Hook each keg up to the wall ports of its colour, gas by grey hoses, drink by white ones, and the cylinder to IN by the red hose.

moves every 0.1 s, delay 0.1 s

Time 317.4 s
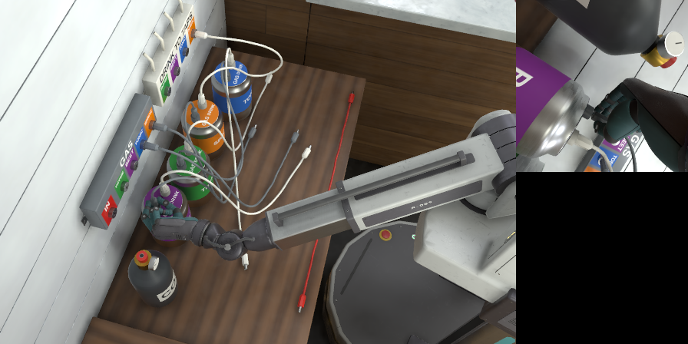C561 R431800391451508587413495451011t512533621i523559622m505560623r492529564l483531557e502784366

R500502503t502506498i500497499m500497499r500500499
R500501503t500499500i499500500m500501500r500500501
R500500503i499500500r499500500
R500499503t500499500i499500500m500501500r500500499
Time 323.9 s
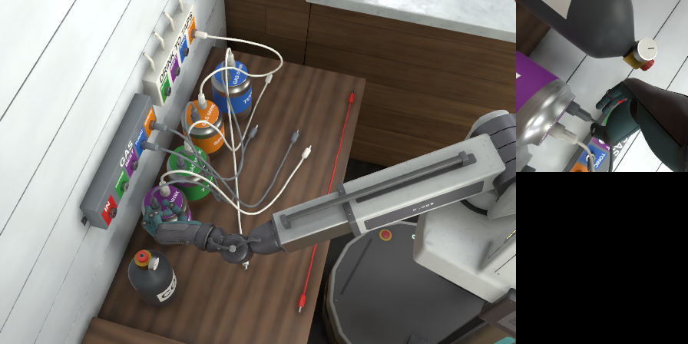C561 R434794386451509587413500451027t515527622i524569623m506569623r491532579l482532570e505777362

hold
hold
R504499495500499500500
R509496488500498500500
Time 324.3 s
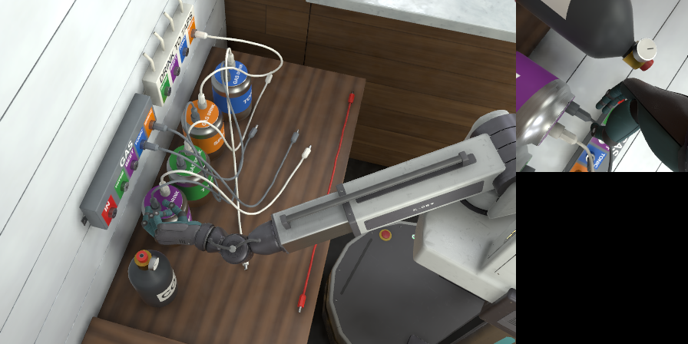C561 R435794385451509587413500451027t515527622i524568623m506569623r491532579l482532570e506777361

R520486481499497501500
R529474480496497503500
R533458494490500507500
R532448514484505511500
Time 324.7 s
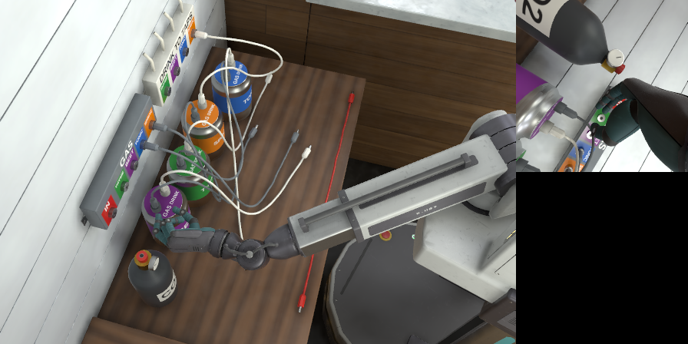C561 R443786378447511584415495448027t515527622i524568623m506569623r491532579l482532570e514772358

R533450531479510513500
R535461540477513513500
R533477545476515512500
R527492546476516510500
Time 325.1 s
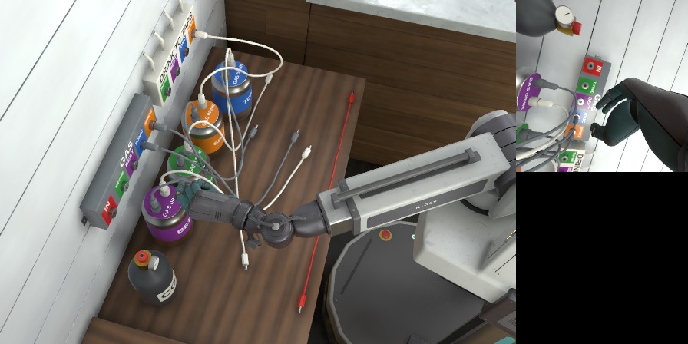C561 R460767392458531585412463471027t515527622i524568623m506569623r491532579l482532570e530754366

R519503545476517510500
R513508543476517510500
R511510541476518510500
R511510540477519511500
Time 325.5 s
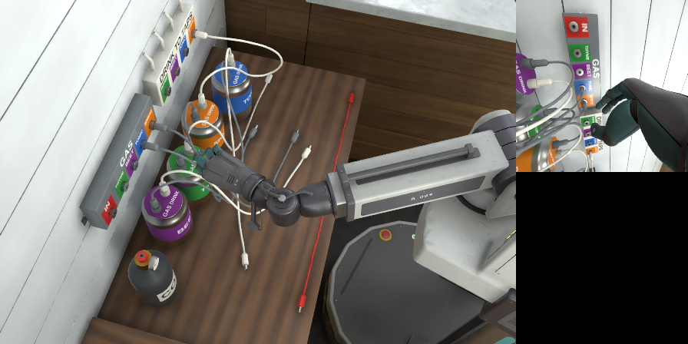C561 R468770409472555578416446508027t515527622i524568623m506569623r491532579l482532570e531751375

R513513539478519511500
R515516538479520511500
R518521535479521510500
R520526532479521510500
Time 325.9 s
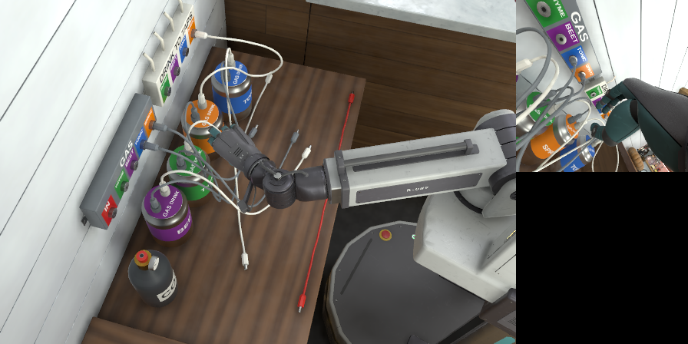C561 R475777424482574565434442547027t515527622i524568623m506569623r491532579l482532570e530751383

R522528531480522510500
R523526530481523510500
R524525529482524511500
R525525528483524511500
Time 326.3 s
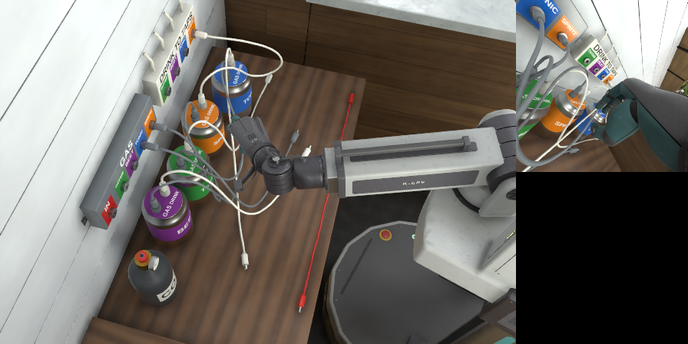C561 R485789435486587547464451579027t515527622i524568623m506569623r491532579l482532570e530754391

R526524527484525510500
R528523526485526509500
R529521525487526509500
R530521524488527509500
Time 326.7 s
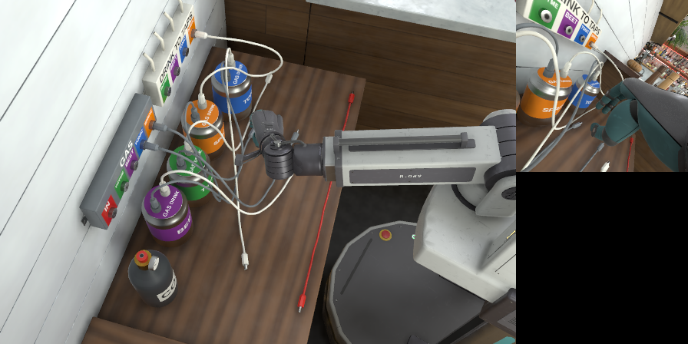C561 R497799444487594532502468595027t515527622i524568623m506569623r491532579l482532570e531756400

R530520523488528509500
R531520522489528509500
R532519520490528508500
R531518519491529507500
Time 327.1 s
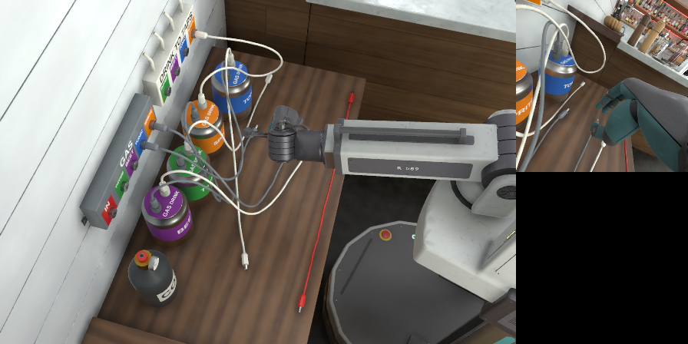C561 R511807452485596523543486589027t515527622i524568623m506569623r491532579l482532570e533758410

R526518519492529506500
R520519519493529506500
R517520519493530505500
R516520519493530504500
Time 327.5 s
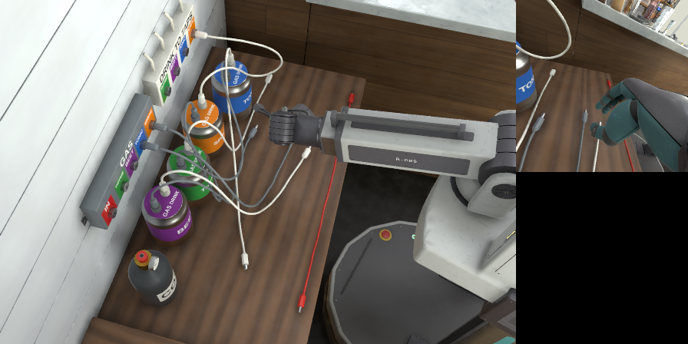C561 R520815459484597519578500563027t515527622i524568623m506569623r491532579l482532570e532761422

R515519519494530503500
R515519519495530502500
R513520518495530501500
R510521516495530501500
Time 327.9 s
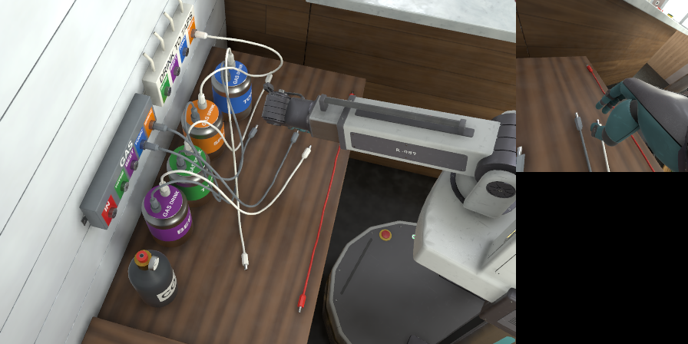C561 R527823467489598518597507523027t515527622i524568623m506569623r491532579l482532570e528766438

R501525513495529499500
R492528509494528497500
R489524506495523497500
R491516504497515498500
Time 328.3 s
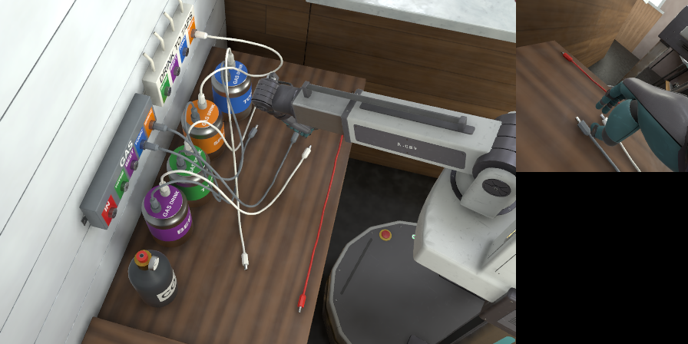C561 R526834470498599514598505483027t515527622i524568623m506569623r491532579l482532570e519776453

R496508502498507499500
hold
R500500501500500500500
hold
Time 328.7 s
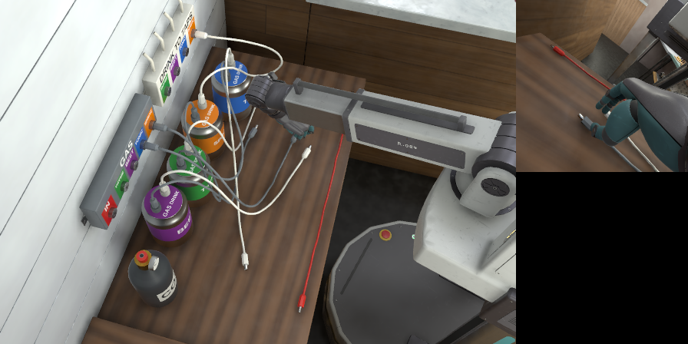C561 R525836471500599513597503476027t515527622i524568623m506569623r491532579l482532570e517778455

R499501501500500500500
R499505501500501500500
R500511502500503500500
R500517503500504500500
R500521503500504500500
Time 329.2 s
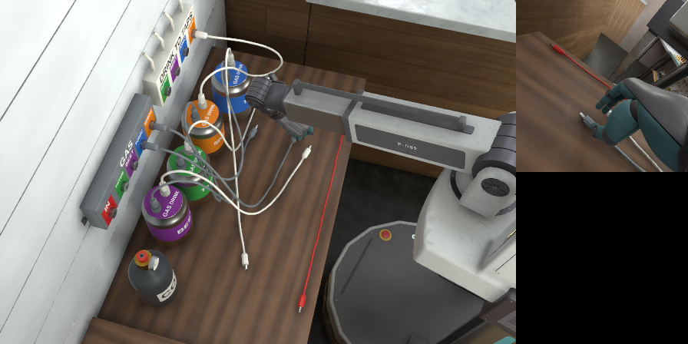C561 R525839471500599513596503473027t515527622i524568623m506569623r491532579l482532570e517781457

R499520503
R499515502
R500510501
R500506501
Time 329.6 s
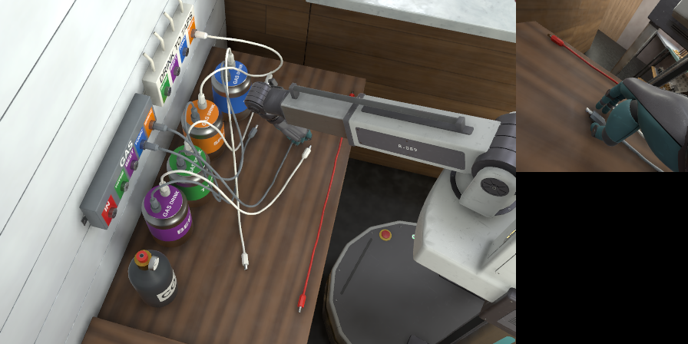C561 R525847472501599513596503471027t515527622i524568623m506569623r491532579l482532570e516787458

R500503501
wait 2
Rm500500501
Rt500501500
R499501501500501500500t500504500i500497500m500497500
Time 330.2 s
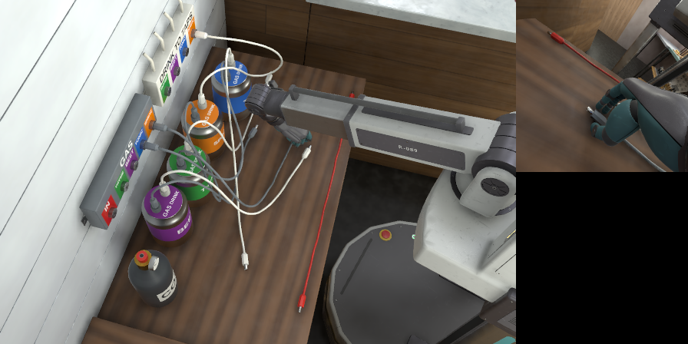C561 R525847472501599513596503471027t515527622i524568623m506568622r491532579l482532570e516788458

R499501501500502500500m500496500
Rt500504500i500497500
Rt500504500i500497500m500496500
Ri500497500m500496500
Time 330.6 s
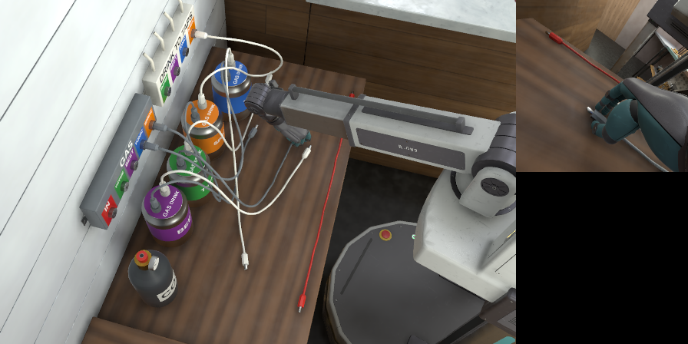C561 R525847472501599513595503469019t515531622i524565623m506565622r491532579l482532570e516788459

Rt500504500i500497500m500496500
Rt500499500i500496499m500496500
Ri500501500m500496500
Rm500496500
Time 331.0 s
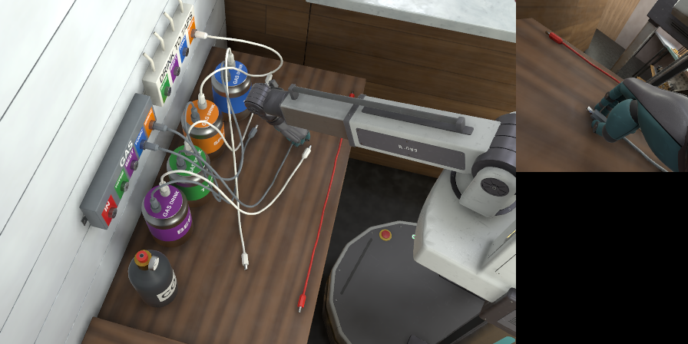C561 R525847472501599513595503469015t515532622i524562623m507561623r491532579l482532570e516788459

Rt500502499m500501500
Rt501511497i499496500m499497499r500499497l500500499
Rt502519493i499492498m499493497r500499496l501499497
Rt502522491i498489497m499490495l501499496
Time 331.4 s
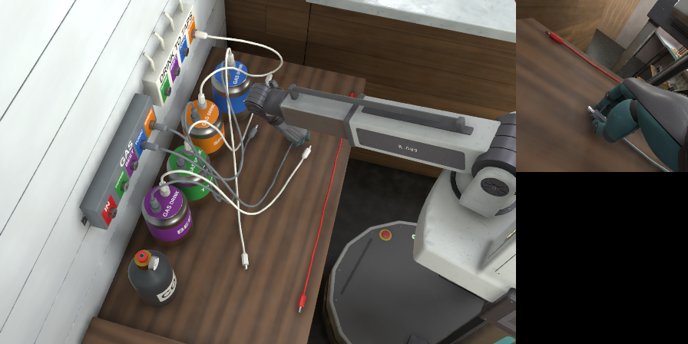C561 R525847472501599513595503469014t515533621i524563623m506560623r491532578l482532569e516788459

Rt502520492m499489495r500499496l502499496
Rm499488495r500499496l501499496
Rr500499496l501499496
Rm500489495r500499496l501499496
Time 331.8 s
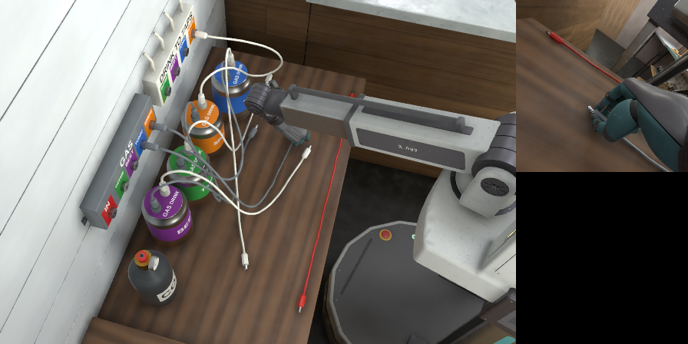C561 R525848472501599513595503469012t515534621i523562622m505560622r491530573l484530563e516788459

Rt502520492r500499496l501500497
R500500501r500499496
Rr500499496l500501498
hold
Rt501520492r500500496l500501499
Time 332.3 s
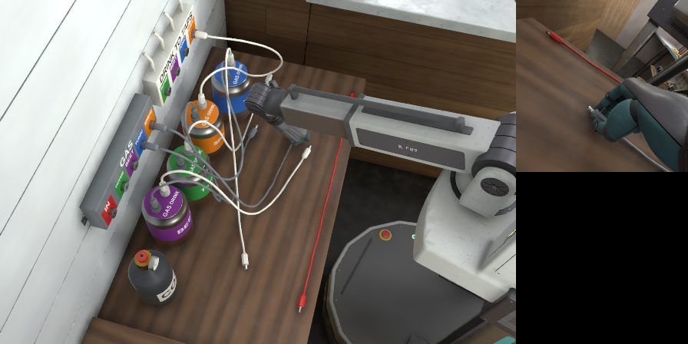C561 R525847472501599513595503469012t515534621i523562622m506560622r491529568l484531558e516788459

Rr500500496l500501499
hold
Rr500500496
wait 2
R500493500500500501500
R500483499501500503500
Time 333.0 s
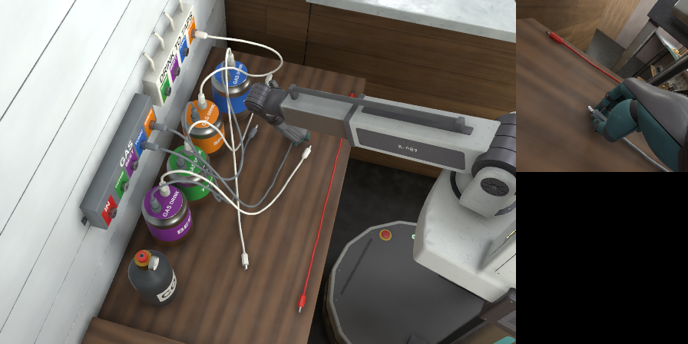C561 R525847472501599513595503469012t515534621i523562622m506560622r492529565l483532556e516788459

R500468497502498505500
R499454492503495507500
R496445483503488508500
R493442474502481509500
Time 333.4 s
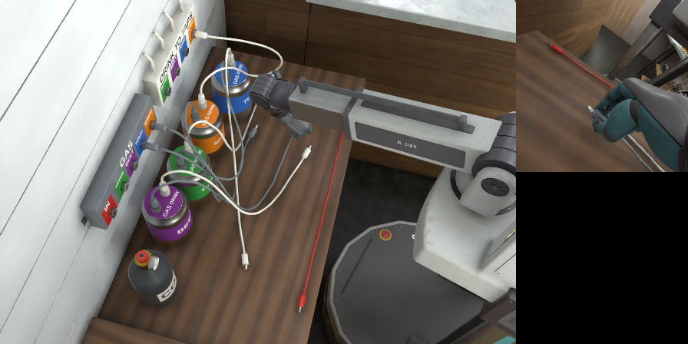C561 R523829468490598516597514478012t515534621i523562622m506560622r492529565l483532556e521769451

R491441468502478509500
R491442467502478509500
R490442467503479510500
R489442468504479510500
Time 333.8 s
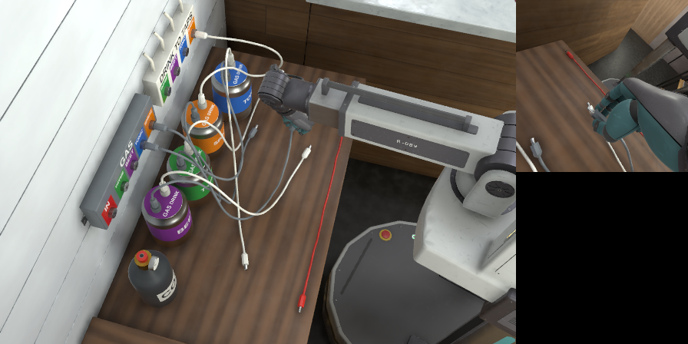C561 R519803454472595514596527509012t515535621i523562622m506560622r492529565l483532556e529746431

R483444471504479510500
R477445472504479509500
R472447473504480509500
R470449472504480509500
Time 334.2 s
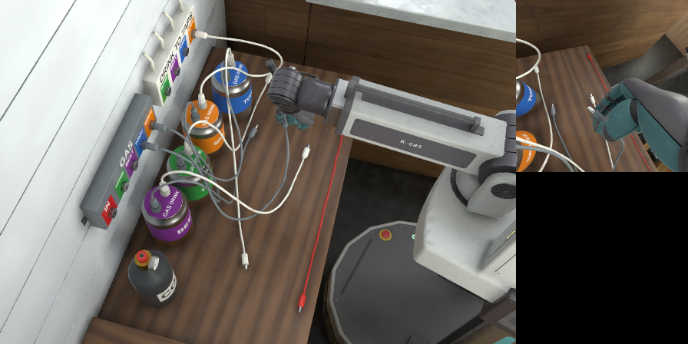C561 R510780442456589509584538538012t515535621i523562622m506560622r492529565l483532556e533728417

R471457466503478507500
R471467459503476504500
R466479455504475500500
R459489454504476497500
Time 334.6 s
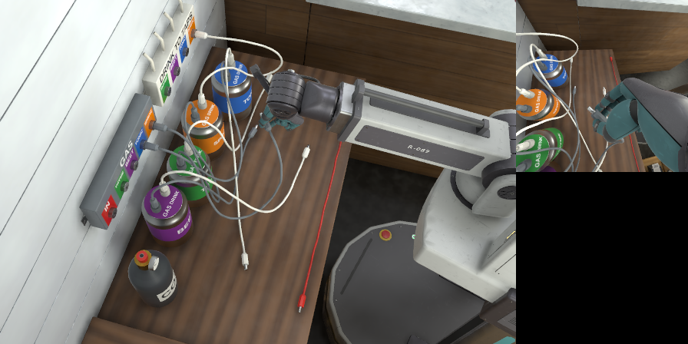C561 R496765424450587497564539566012t514535621i523562622m506560622r492529565l483532556e530717402

R452493456503477496500t501519493
R447493459502478496500
R445492460503479496500
R444492460503480496500
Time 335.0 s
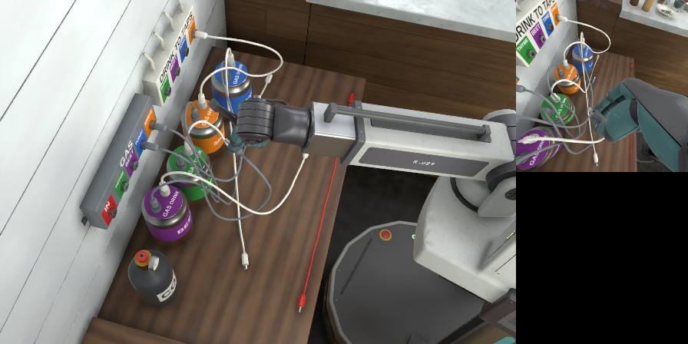C561 R476762406459590487542531585012t514534622i523561622m506560622r492529565l483532556e512714388

R444492460503480496500
R444493461503481496500
R445501465504482495500
R448511473504484493500
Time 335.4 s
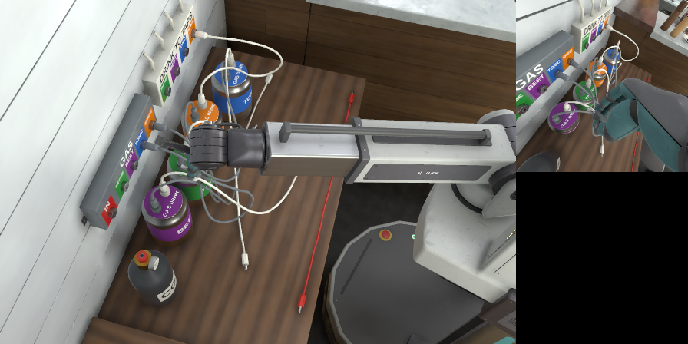C561 R453760389470594482519524595012t513534622i523561622m506560622r492529565l483532556e490711374

R456523488504488492500
R466531500503492492500
R479527505502495494500
R488517504501497496500
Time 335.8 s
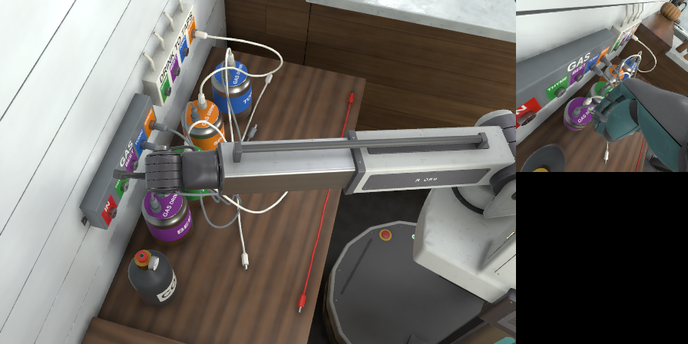C561 R439770386483597484509518598012t513534622i523561622m506560622r492529565l483532556e475718370

R495507503t503520492m499488494
hold
hold
hold
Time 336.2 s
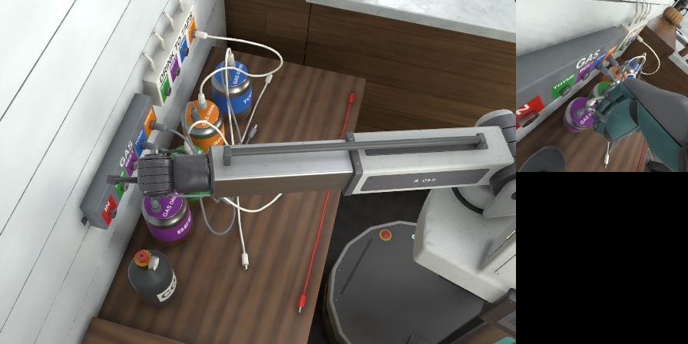C561 R437773387485598484508517598012t513534622i523561622m505560622r492529565l483532556e471721371

hold
hold
hold
R492503503
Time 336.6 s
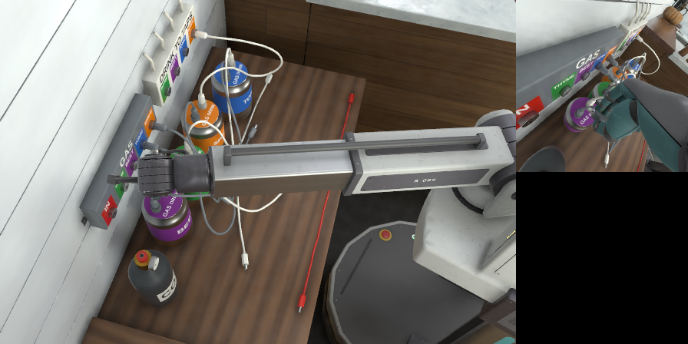C561 R437773387485598484508517598012t513534622i523561622m505560622r492529565l483532556e471721371

R483506505500501501500
R477507507
R477506507500501501500
R483503506
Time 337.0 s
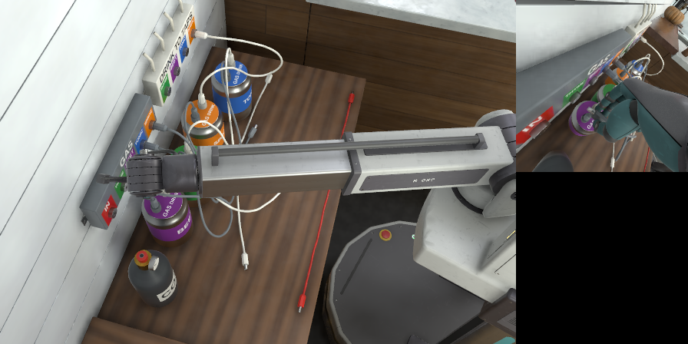C561 R429776389484597484509517598012t513534622i523561622m505560622r492529565l483532556e463724372

R490501504
R496500503
hold
hold
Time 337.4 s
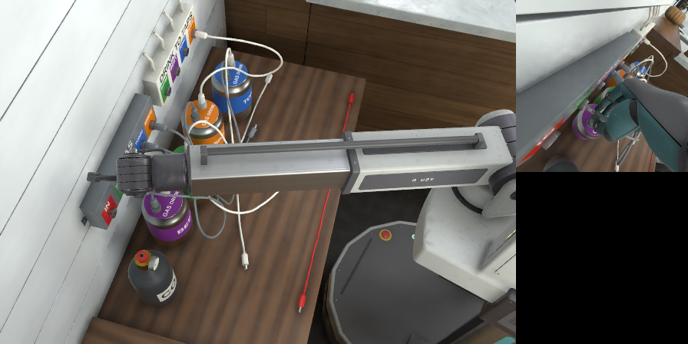C561 R426776390484597484509517598012t513534622i523561622m505560622r492529565l483532556e460724373

hold
hold
R499499501500502500500
R498499501501503501500
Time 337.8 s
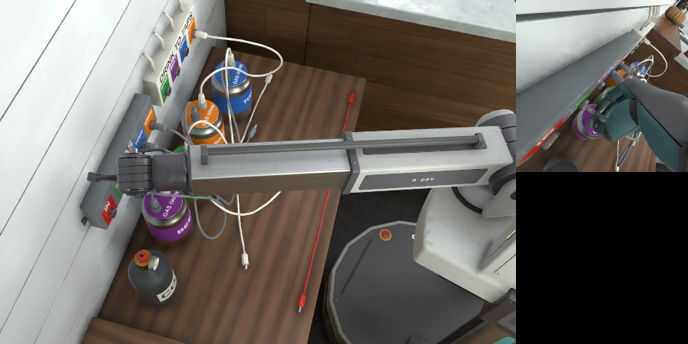C561 R426776390483597485510517598012t513534622i523561622m505560622r492529565l483532556e460724373

R496500501
R496500502
R495499503
R496499503
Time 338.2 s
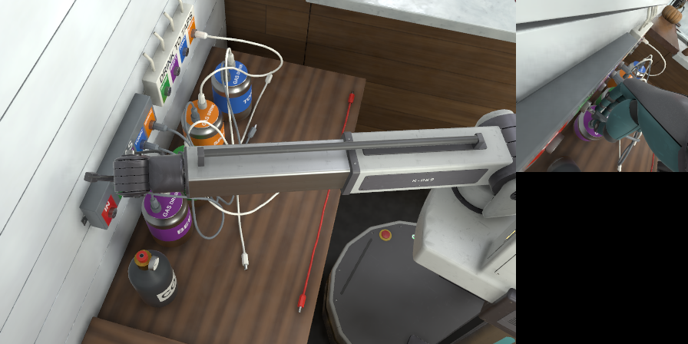C561 R424776390483597486512516598012t513534622i523561622m505560622r492529565l483532556e458724372

R497500502
hold
Rt506520492
hold
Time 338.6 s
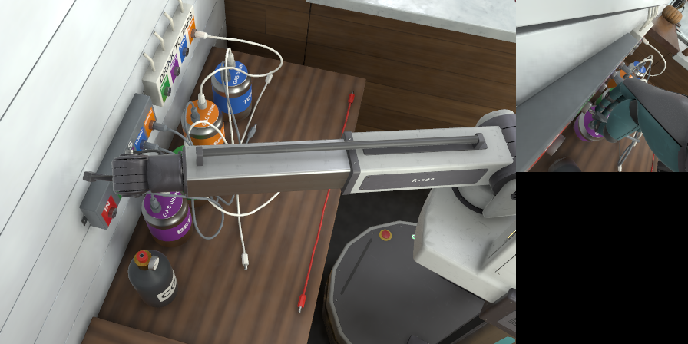C561 R424776390483597486512516598012t512534622i523561622m505560622r492529565l483532556e458724373

hold
R502499501
R505499500
R505501500499499499500
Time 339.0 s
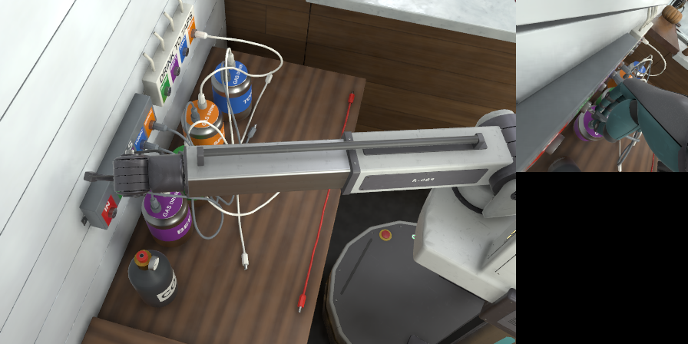C561 R425776390482597486512516598012t514534622i523561622m505560622r492529565l483532556e459724372

R503502501499498499500
R501501502
R500500502500499500500
hold
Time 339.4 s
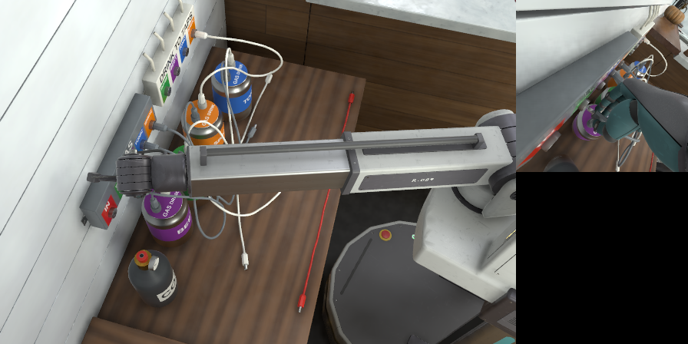C561 R426777390483597485510517598012t514534622i523561622m505560622r492529565l483532556e460725373

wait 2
R499500502
R497500503
R496500503
R495500502
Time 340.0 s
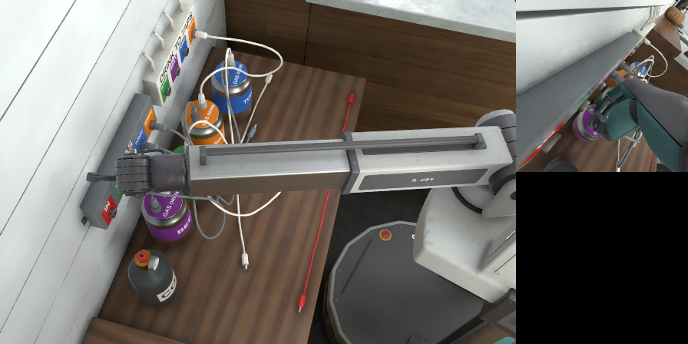C561 R425777390484597485509517598012t514534622i523561622m505560622r492529565l483532556e459725373

R496500502
R497500502
hold
hold
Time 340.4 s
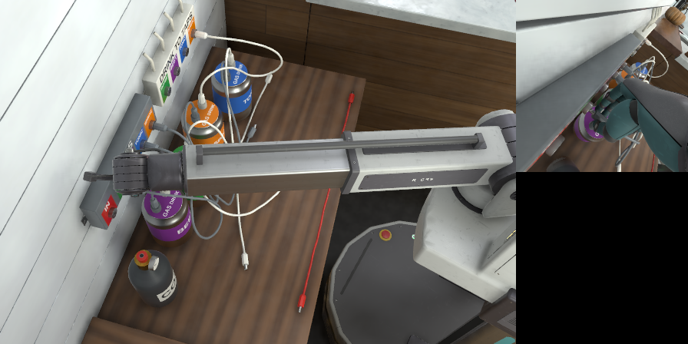C561 R424777391484597485509517598012t514534622i523561622m505560622r492529565l483532556e458725373

R496500502
R493499502500499500500
R492499502
R492500502
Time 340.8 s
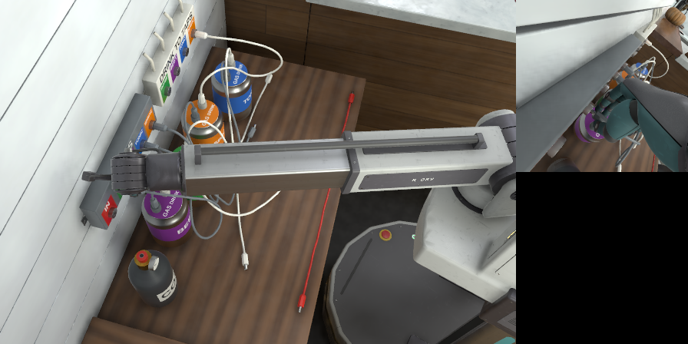C561 R423777391484598485509517598012t512534622i522561622m505560622r492529565l483532556e457725374

R492500502
hold
hold
hold
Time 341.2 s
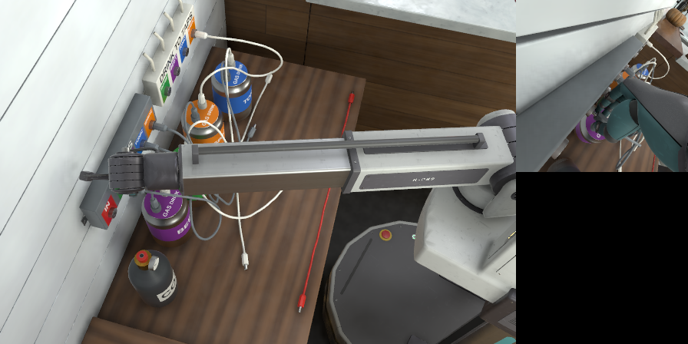C561 R422776391484598485509517598012t510534621i523561622m505560622r492529565l483532556e456725374

R496500502500500502500t510521491
R495500502501501504500
R493500502501501504500
R491500502
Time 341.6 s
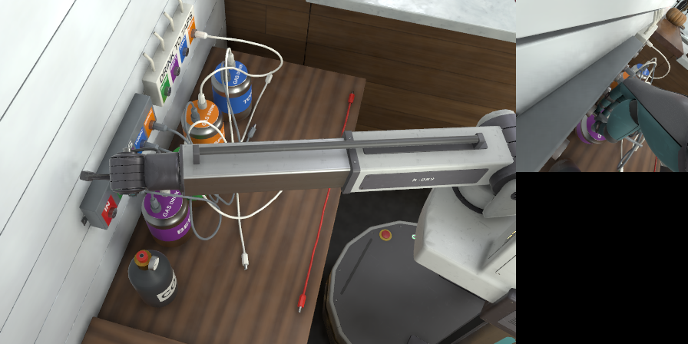C561 R422777391481597486509516598011t511534621i522560622m505560622r492529565l483532556e457725373

R491500502t507521491m501490496
hold
hold
R495500502500498502500
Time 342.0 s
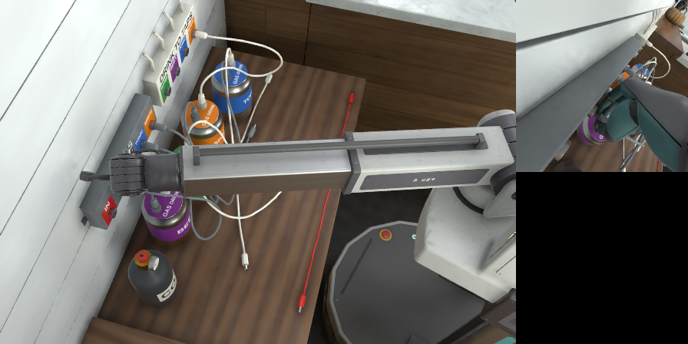C561 R421777391481597486509516598011t511534621i521559622m506560622r492529565l483532556e456725373

R498500502500496502500
R499500502
R499499502500498501500
R497499502
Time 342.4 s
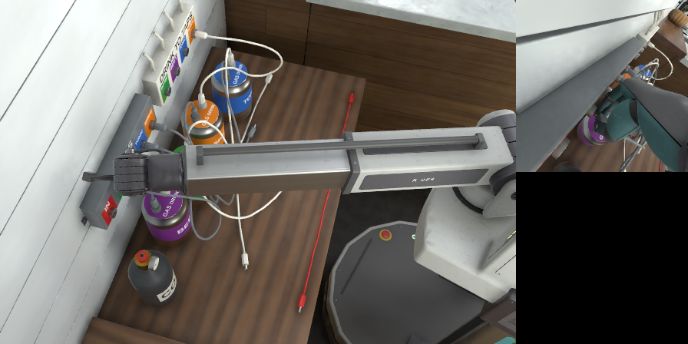C561 R421777391480597485506516599011t512534621i522559622m506560622r492529565l483532556e458725374

R496499502
R495500503
R494501503
R493500503
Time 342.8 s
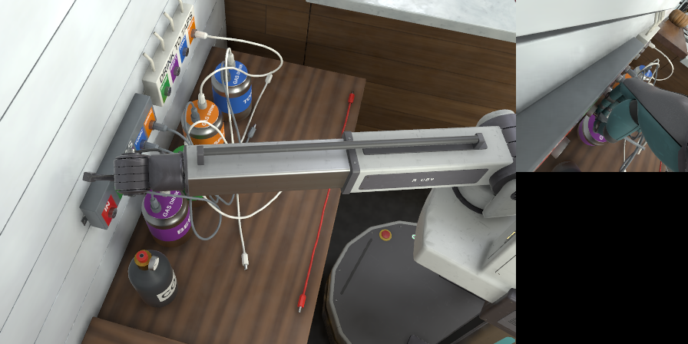C561 R421777391480597485506516599011t512534621i522559622m506560622r492529565l483532556e458726374

R493500502
R493500503
R493499504
R492499504
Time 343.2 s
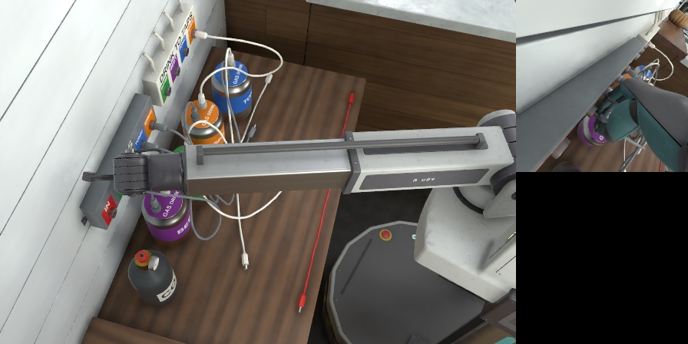C561 R421777391480597485506516599011t511534621i521559622m506560622r492529565l483532556e457726374

R491499503
R491499503
hold
R491500503
hold
R492499503
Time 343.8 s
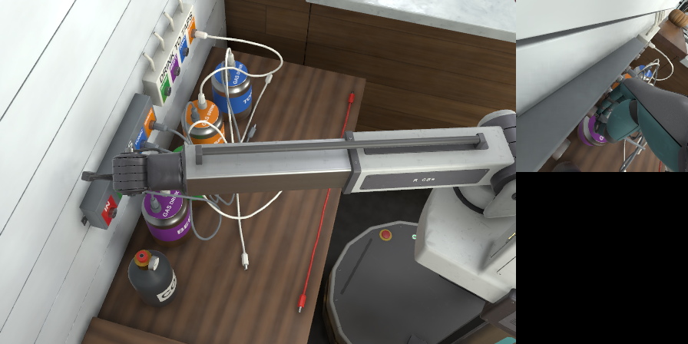C561 R421777391480597485506516599011t510533621i521558621m506559622r492529565l483532556e457726374

R496499502
R502500500
R505500499
R507499499
R506498500
